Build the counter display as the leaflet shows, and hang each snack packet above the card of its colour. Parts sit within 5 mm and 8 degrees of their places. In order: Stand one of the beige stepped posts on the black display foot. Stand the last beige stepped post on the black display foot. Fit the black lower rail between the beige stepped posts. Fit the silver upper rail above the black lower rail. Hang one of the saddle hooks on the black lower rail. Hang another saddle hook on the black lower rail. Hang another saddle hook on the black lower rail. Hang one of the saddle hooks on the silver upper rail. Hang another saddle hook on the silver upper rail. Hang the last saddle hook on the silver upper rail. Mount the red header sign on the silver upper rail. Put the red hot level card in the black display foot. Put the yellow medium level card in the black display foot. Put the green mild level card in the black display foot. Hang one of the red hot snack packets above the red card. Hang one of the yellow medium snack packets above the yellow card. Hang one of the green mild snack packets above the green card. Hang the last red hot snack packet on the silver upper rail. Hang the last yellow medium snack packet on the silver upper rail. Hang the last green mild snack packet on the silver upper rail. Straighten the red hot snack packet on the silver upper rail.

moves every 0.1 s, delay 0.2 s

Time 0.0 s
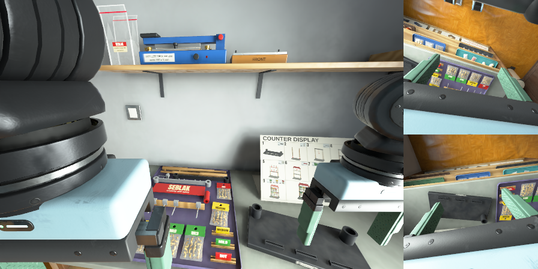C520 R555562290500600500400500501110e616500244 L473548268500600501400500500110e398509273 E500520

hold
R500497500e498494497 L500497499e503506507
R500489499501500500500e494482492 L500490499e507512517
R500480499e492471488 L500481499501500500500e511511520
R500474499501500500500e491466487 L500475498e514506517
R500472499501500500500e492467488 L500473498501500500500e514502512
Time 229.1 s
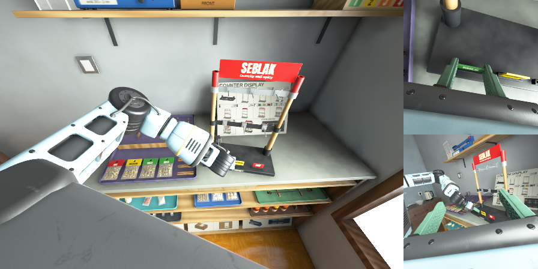C542 R610572275430481569570500571101e612602172 L520636356513576563598498482053e450553329 E521542

L498500499
L497497497
L497491493
L496484489
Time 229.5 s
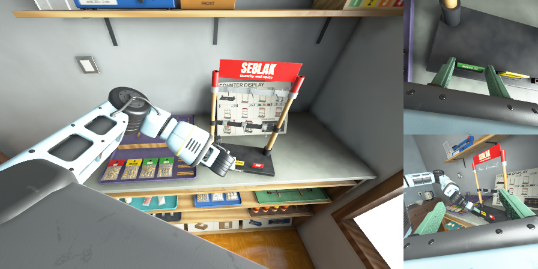C542 R610572275430481569570500571101e611602172 L520636355513577563598498482057e449553329 E521542

L489483487498499500500
L480483488495498501500
L468486492493497501504
L457489497491497501500
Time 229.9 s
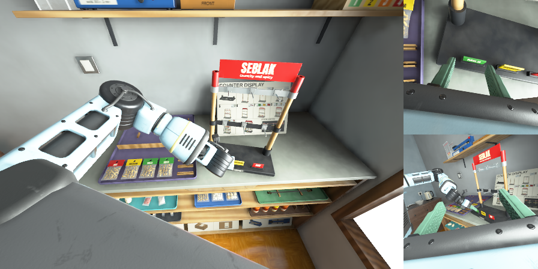C542 R610572275430481569570500571101e611602172 L517630351512577562598498483057e446549330 E521542

L451493500490497501504
L449495502491497501500e449487493
L449497504492497501500e450489490
L449497505492497501500e448494486
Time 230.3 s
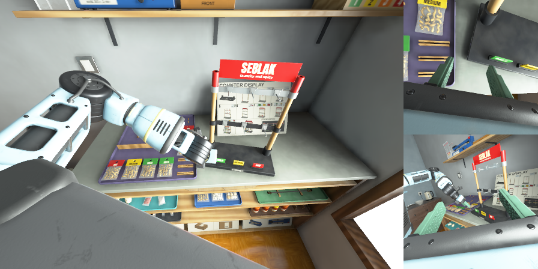C542 R610572275430481569570500571101e612602172 L497625349509586551599497488063e428543330 E521542

L449499506492498501504e447500482
L449499506493498500500e447506477
L449500506493498500500e450510474
L449501507493497501500
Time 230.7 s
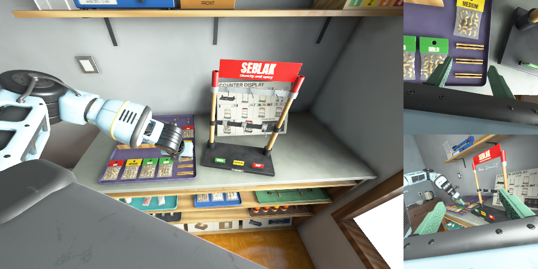C542 R610572274430480569570500571101e611602172 L475624351507591541600496492067e405540323 E521542

L449502507494497501504
L450501507494498501500
L449502508493498501500
L449503508493498501500
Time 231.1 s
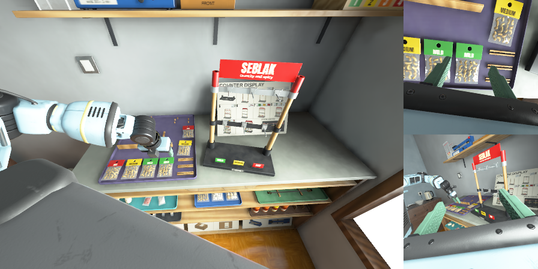C542 R610572275430481569570500571101e611602172 L453624354505595532600496496071e385543312 E521542

L449505507493498501504
L450505507493497500500
L450506507492497500500
L450508507492497501500
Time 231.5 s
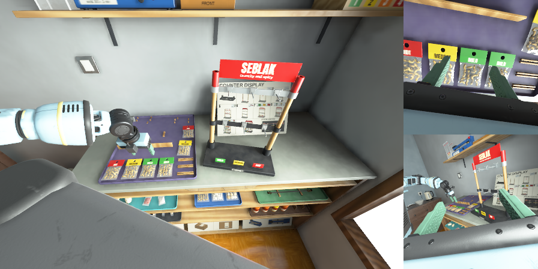C542 R610572275430481569570500571101e612602172 L430626357504597522600496499075e374546300 E521542

L452510506491497501500
L455512506490497501500
L463511505491498501500
L474509503493498501500
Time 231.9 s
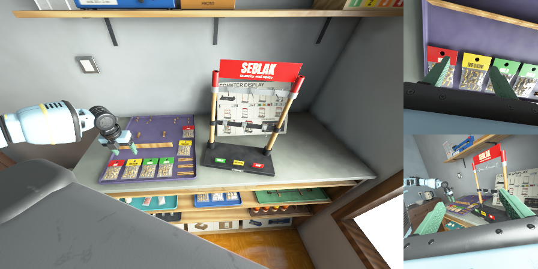C542 R610572275430481569570500571101e612602172 L409629360503600509600496504075e369548294 E521542

L485506501
L495503500499499501500
hold
hold
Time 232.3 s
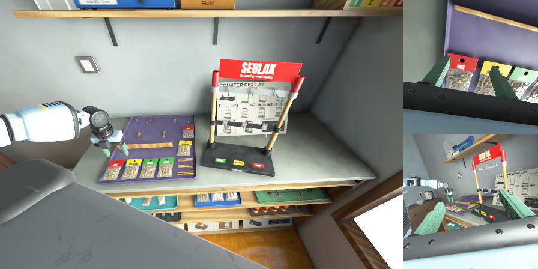C542 R610572275430481569570500571101e612602172 L399633361502600501600498507075e370549295 E521542

L500500500
L499502494500501500479
L497505483
L495508476500500500463
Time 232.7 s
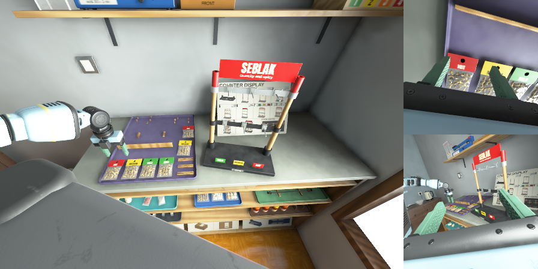C542 R610572275430481569570500571101e612602172 L399633361502600501600498507075e370549296 E521542

L495509474
L495509473499500500471
L495509474
L496509480
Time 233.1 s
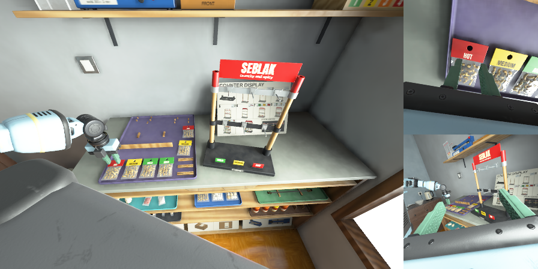C542 R610572275430481569570500571101e612602172 L398636352502600501600498506033e366550289 E521542

L498510490
L500508498
L501504501
L503502502
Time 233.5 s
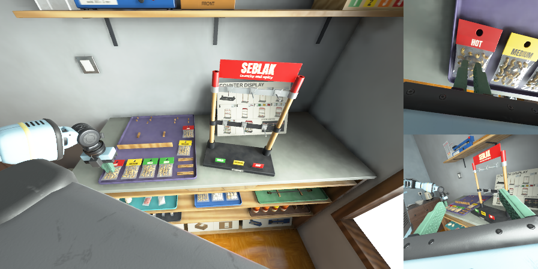C542 R610572275430481569570500571101e612602173 L396641344502600500600498506012e363551283 E521542

L505502503
L506502504
L506502504
L506502504
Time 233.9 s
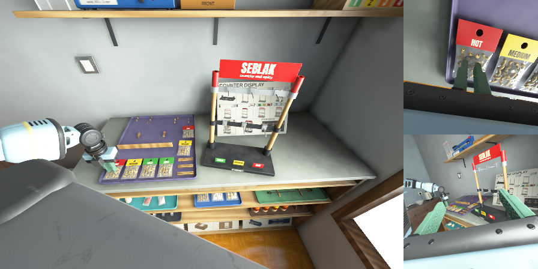C542 R610572275430481569570500571101e612602172 L397641345502600500600498506012e363551284 E521542

L506502504
L504501504
L502498502
L500494506500500500521
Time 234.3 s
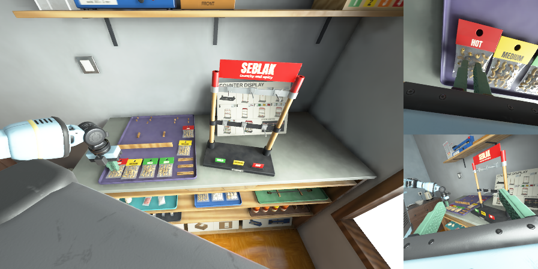C542 R610572275430481569570500571101e612602172 L400641346502600500600498506012e365551287 E521542

L499490515
L498489521500500500536
L498490523
L498490523500500500529
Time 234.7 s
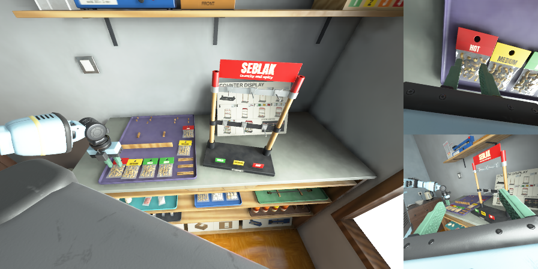C542 R610572275430481569570500571101e612602172 L400638351502600500600498506040e366551289 E521542

L498489523
L499491517
L500496508
hold
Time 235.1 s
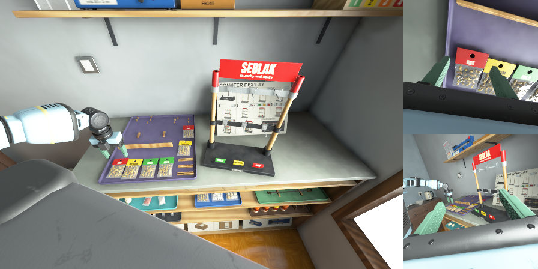C542 R610572275430481569570500571101e612602172 L399634359502600500600498506076e369550294 E521542

hold
L500504500
L500508500
L500512500
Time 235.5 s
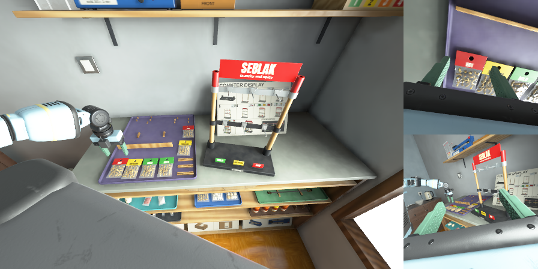C542 R610572275430481569570500571101e612602172 L399633362502600500600498506076e370550296 E521542

L500515501
L501516500e505501507
L501514500e504499505
L500511501
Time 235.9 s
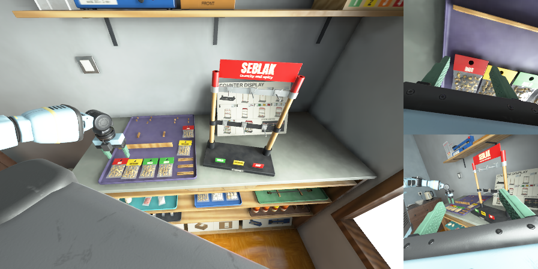C542 R610572275430481569570500571101e612602172 L399638362502600500600498506076e372551297 E521542

L499510500
L500508499
L500505500
L500502500
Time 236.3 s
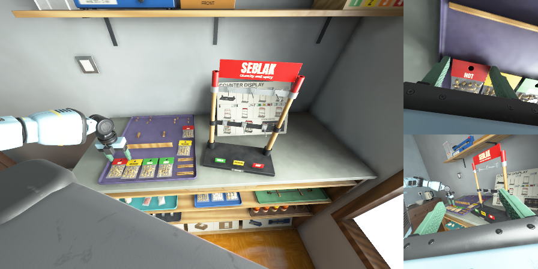C542 R610572274430481569570500571101e612602172 L399643362502600500600498507076e373551299 E521542

hold
L500501500500500500460
L500501500500500500460
L500501500500500501460
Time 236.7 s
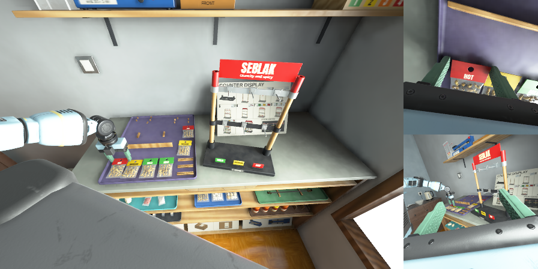C542 R610572274430481569570500571101e612602172 L399644362502600500600498506074e373551300 E521542

L500501500500500501490
L500501500500500500490
L499501500500500500490
hold
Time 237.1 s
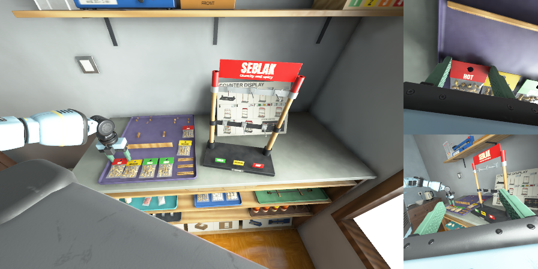C542 R610572274430481569570500571101e612602172 L399644362502600500600498506069e373551300 E521542

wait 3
L500496500
L500491500
L502483501501500500500
L504478501502500500500
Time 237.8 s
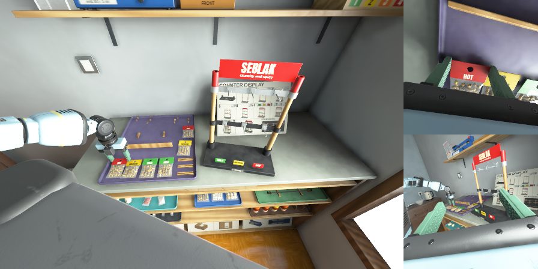C542 R610572274430481569570500571101e612602172 L399643361502600500600498506069e373551299 E521542

L510477501505500500500
L519478500509501499500
L531480500513502499500
L540482500516502499500
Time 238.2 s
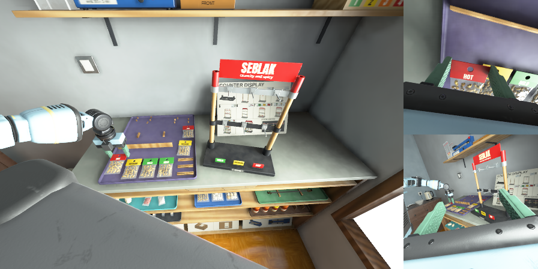C542 R610572274430481569570500571101e612602172 L401635362502600504600498506069e370549296 E521542

L547484498516502499500
L550484497516502498500
L552486497515502498500e508495512
L552487496513502499500e514495519
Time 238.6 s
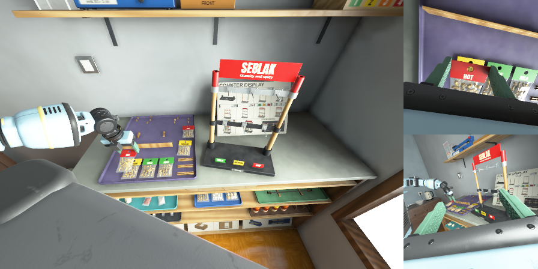C542 R610572274430481569570500571101e612602172 L417626361503597526600496503069e368549292 E521542

L553487496512502499500e518496523
L552489495512501499500e523497527
L552490496512501499500e528498530
L552489496512502499500e532499531
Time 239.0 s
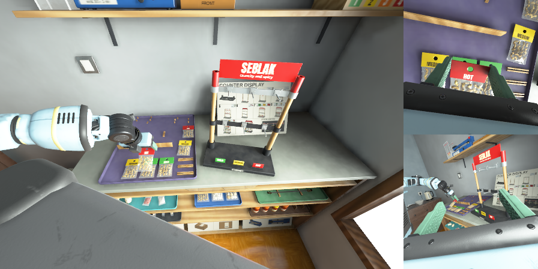C542 R610572275430481569570500571101e612602172 L437621360505590543600495499069e373547300 E521542

L553488496512502499500
L552491495511501499500
L552490495511501499500
L552491495511502500500
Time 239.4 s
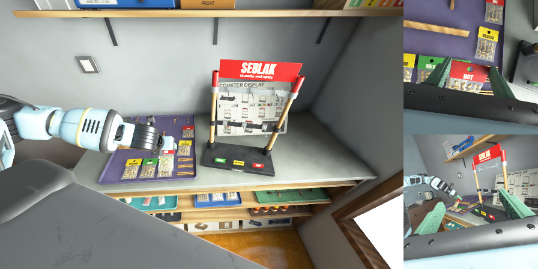C542 R610572274430481569570500571101e612602172 L463616357507579560600494496069e388547313 E521542

L553490495511502500500e555502524
L553490496511501499500e557502520
L552490496511501499500e557504515
L552491496511502500500e556506510
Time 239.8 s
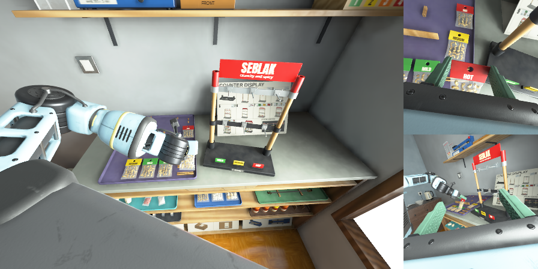C542 R610572274430481569570500571101e612602172 L486611355509568573600495493069e410548325 E521542

L552491496511502500500e557506505
L552491496512502499500e556506501
L552491496512502499500e555506497
L553491497512502499500
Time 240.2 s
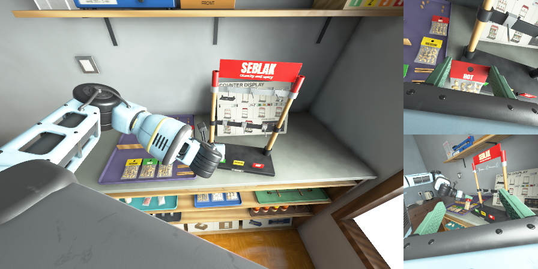C542 R610572274430481569570500571101e612602172 L506607354510557582599496490069e435550330 E521542

L553491498513502499500
L552491499514502500500
L551491500515503500500
L550491501516503499500
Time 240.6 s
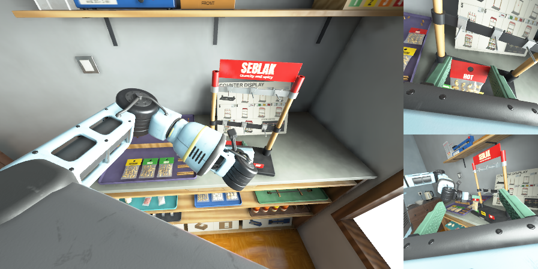C542 R610572275430481569570500571101e612602172 L532603353513538592599497487069e459553327 E521542

L546492503516503499500
L539492505516503499500
L527494505512502499500
L516497503508501500500
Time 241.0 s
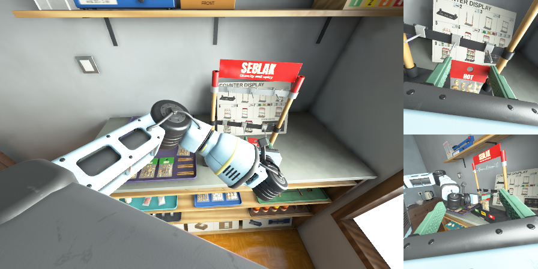C542 R610572274430481569570500571101e612602172 L554599354516515597599500484069e479557319 E521542

L507499502504501500500
hold
hold
hold
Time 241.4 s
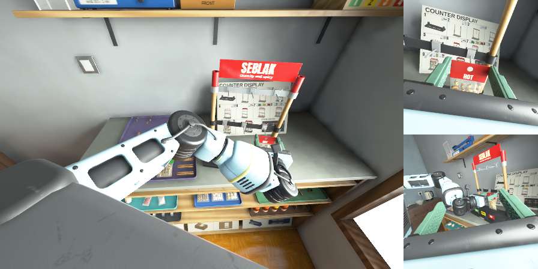C542 R610572274430481569570500571101e611602172 L562597355518502598598501482069e487560314 E521542

L500500502e502497499
L501499504
L502499505501500500500
L501501505
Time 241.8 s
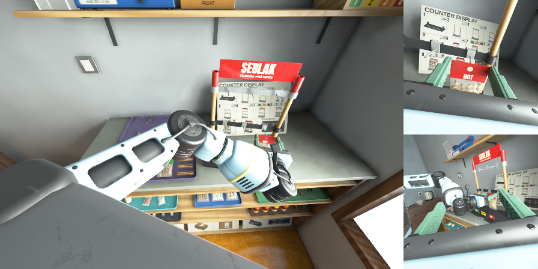C542 R610572275430481569570500571101e612602172 L562597356518502598598501482069e487560314 E521542

L501501506
L501500508
L502501510
L502501512
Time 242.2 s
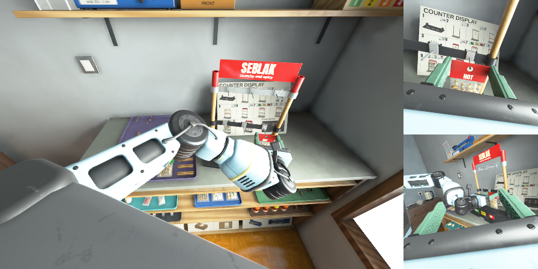C542 R610572275430481569570500571101e612602172 L563597358518501598598501482069e487560313 E521542

L502501512
L502501512
L502502509
L501503505
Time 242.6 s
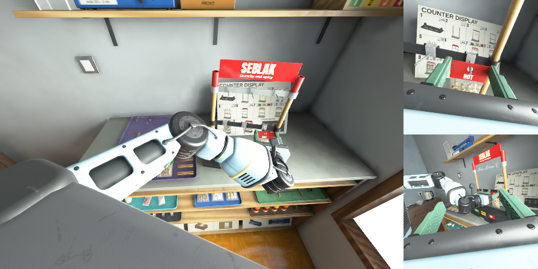C542 R610572275430481569570500571101e612602172 L564598363518501598598501482069e487561313 E521542

hold
Le499504501
hold
hold
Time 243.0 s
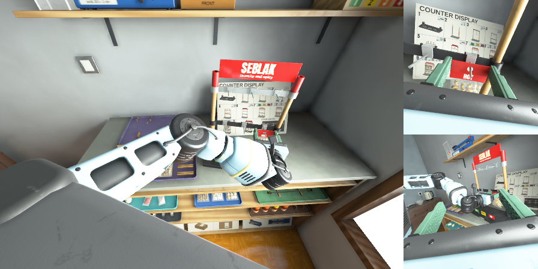C542 R610572275430481569570500571101e612602172 L565599366518501598598501482069e487562313 E521542

hold
hold
hold
L500499500
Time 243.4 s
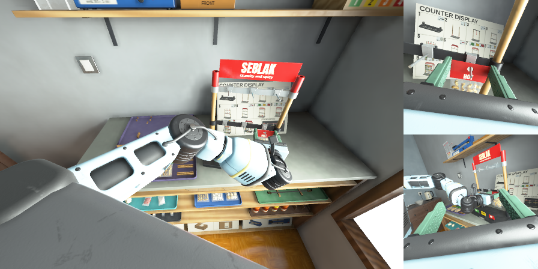C542 R610572274430481569570500571101e612602172 L564598365518501598598501482069e487562313 E521542

hold
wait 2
L500500500500499500510
L500500500500499500506
hold
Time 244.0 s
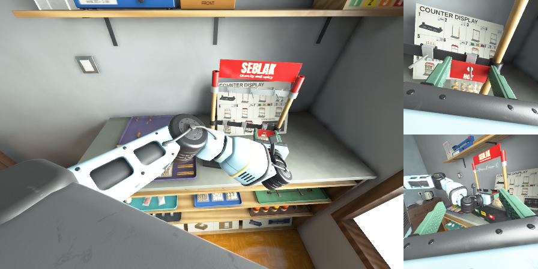C542 R610572274430481569570500571101e612602172 L564598366518501598598501482069e487562313 E521542

hold
L500500498
L499500494
L497500487
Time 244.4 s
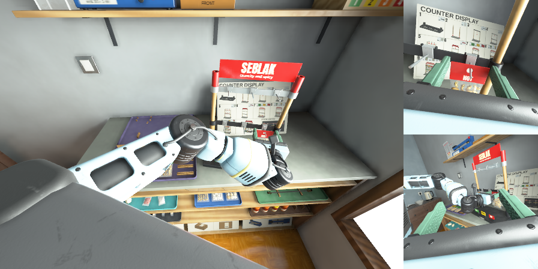C542 R610572274430481569570500571101e612602172 L564598365518501598598501482075e487562313 E521542

L495500480499500500500
L491501473496500500500
L486503470492499501500
L480505470488499501500
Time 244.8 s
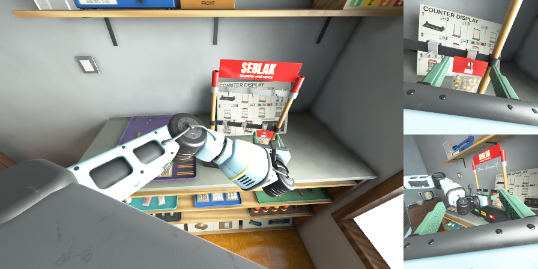C542 R610572274430481569570500571101e612602172 L563598358518503598598501482075e486562313 E521542

L474507473484498502500
L468508478482498502500e476493515
L465507484482498502500
L461507492481498502500
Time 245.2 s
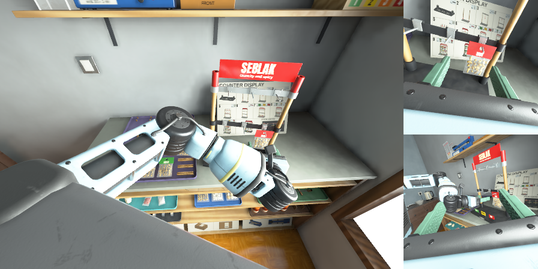C542 R610572274430481569570500571101e612602172 L553601345516523596599500483075e480560318 E521542

L458509498481498502500
L457509504481498502500
L455510509481498502500
L454511514481498502500
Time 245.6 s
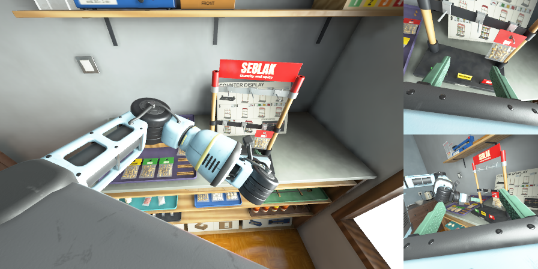C542 R610572274430481569570500571101e612602172 L536604342513549586599498486075e464558325 E521542

L453511518481498502500
L454512522481498502500
L455513524482498502500
L456514526482498502500
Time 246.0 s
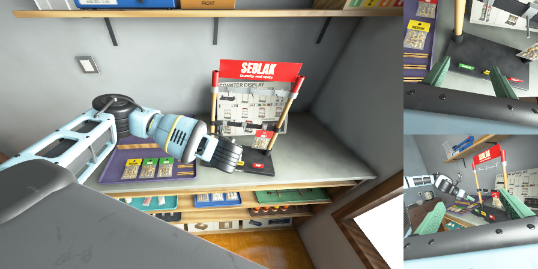C542 R610572274430481569570500571101e612602172 L516608349510572569599497489075e441557330 E521542

L457515528481499502500e459494494
L459516530481499501500
L462518530482498501500
L465520530482498502500
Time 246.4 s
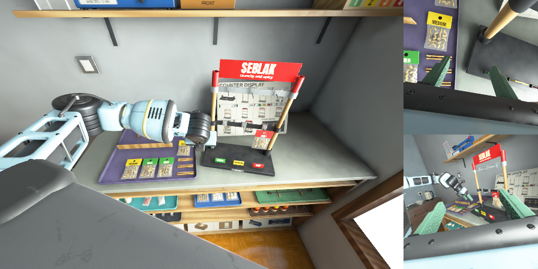C542 R610572274430481569570500571101e612602172 L497615360506588546600497492075e420555328 E521542

L468522530482499502500
L472523529482499502500
L477525526483499502500
L483522521485499502500
